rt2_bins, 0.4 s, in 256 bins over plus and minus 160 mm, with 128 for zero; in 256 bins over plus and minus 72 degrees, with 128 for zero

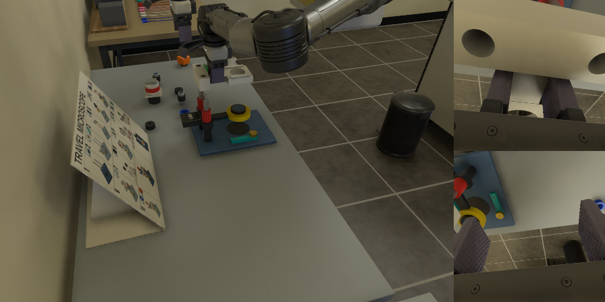R 488 -84 296, 0 0 -100, 0 -100 0, 94. L 424 97 216, 0 0 -100, -1 -100 0, 32. Base. Camera 645 1016 694, -21 -74 -64, -96 27 -1

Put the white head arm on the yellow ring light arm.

0 128 128 128 128 128 128 0 128 140 116 128 128 128 255 128 128 128
